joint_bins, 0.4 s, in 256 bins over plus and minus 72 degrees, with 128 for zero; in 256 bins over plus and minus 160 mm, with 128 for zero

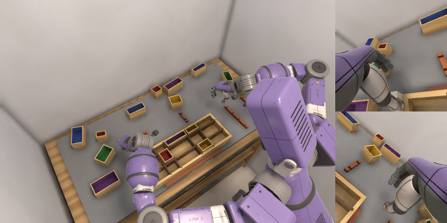R joints 147 64 -114 126 67 -68 67, 495 -217 184, 0 0 -100, 100 0 0, 42, tips 12 23 124, 21 79 125, 4 80 125, -10 40 66. L joints 122 58 -94 97 63 -66 56, 604 284 137, -3 -2 -100, -98 -18 3, 74, tips 15 -2 124, 23 -91 125, 6 -91 125, -10 -40 66. Torso joints 395. Base. Camera 147 492 1104, 42 -40 -81, -69 -72 0

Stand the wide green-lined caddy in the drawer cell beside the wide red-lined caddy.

130 128 129 128 130 127 127 111 128 128 128 128 128 128 128 128 128 128 128 128 129 109 125 73 137 136 114 195 128 128 128 128 128 128 128 128 128 128 128 128 123 128 128 128
